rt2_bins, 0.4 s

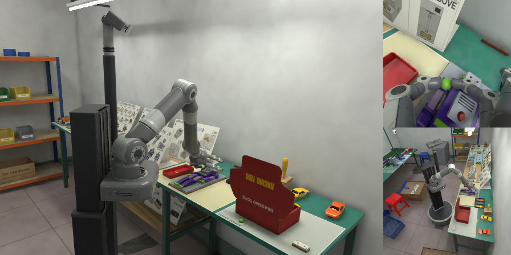R 393 612 856, 30 62 -72, 95 -26 18, 16, tips 0 -23 158, 30 118 161, 0 17 160, -30 119 161. Base. Camera 339 -1150 1558, -2 97 -24, 100 3 3

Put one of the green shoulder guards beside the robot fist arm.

0 128 128 128 128 128 128 214 128 123 128 128 127 129 128 134 129 128 127 129 128 128 128
